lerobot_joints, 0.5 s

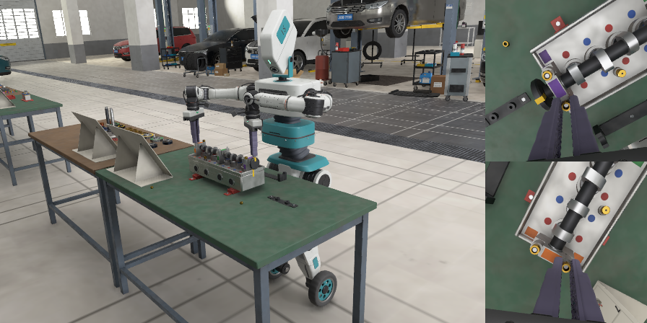R joints 87 59 -76 107 92 -101 -63, 437 -290 188, 0 1 -100, 93 35 0, 12. L joints 98 36 -88 114 98 -94 54, 393 120 188, 0 0 -100, -40 -92 0, 12. Torso joints 385. Base. Camera 1668 1564 763, -61 -73 -30, -76 65 -5
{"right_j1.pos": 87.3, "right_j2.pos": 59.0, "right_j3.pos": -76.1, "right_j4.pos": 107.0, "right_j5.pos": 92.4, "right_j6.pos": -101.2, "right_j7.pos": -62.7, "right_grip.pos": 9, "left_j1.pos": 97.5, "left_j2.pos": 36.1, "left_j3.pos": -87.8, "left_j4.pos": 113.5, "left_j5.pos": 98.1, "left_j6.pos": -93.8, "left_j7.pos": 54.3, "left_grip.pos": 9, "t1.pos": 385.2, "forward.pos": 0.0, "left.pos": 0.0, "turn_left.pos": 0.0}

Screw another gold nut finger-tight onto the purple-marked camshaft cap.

{"right_j1.pos": 86.5, "right_j2.pos": 59.3, "right_j3.pos": -75.1, "right_j4.pos": 107.4, "right_j5.pos": 91.7, "right_j6.pos": -101.4, "right_j7.pos": 3.4, "right_grip.pos": 0, "left_j1.pos": 95.7, "left_j2.pos": 36.1, "left_j3.pos": -85.9, "left_j4.pos": 113.8, "left_j5.pos": 96.9, "left_j6.pos": -95.1, "left_j7.pos": -11.7, "left_grip.pos": 0, "t1.pos": 385.1, "forward.pos": -0.1, "left.pos": 0.0, "turn_left.pos": 0.0}
